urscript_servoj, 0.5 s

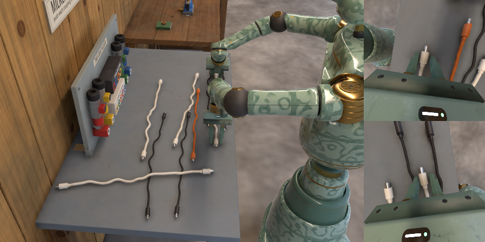R joints 88 28 -114 61 -132 85 -89, 599 -335 15, 12 -40 -91, -96 -28 0, 27. L joints 89 14 -114 81 -130 108 -38, 455 146 16, -13 40 -91, 96 29 0, 29. Torso joints 355. Base. Camera 213 1181 983, 27 -72 -64, -93 -36 1
servoj([1.5420, 0.4863, -1.9960, 1.0585, -2.2986, 1.4818, -1.5454]) # right
rq_move(192) # right
servoj([1.5454, 0.2470, -1.9819, 1.4143, -2.2642, 1.8855, -0.6602]) # left
rq_move(187) # left
set_torso([0.355])
set_base([0.000, 0.000, 0.0000])

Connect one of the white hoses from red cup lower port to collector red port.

servoj([1.5535, 0.4933, -1.9982, 1.0710, -2.2975, 1.4898, -1.5485]) # right
rq_move(255) # right
servoj([1.5554, 0.2470, -1.9827, 1.4255, -2.2618, 1.8905, -0.6636]) # left
rq_move(255) # left
set_base([0.000, 0.000, -0.0001])
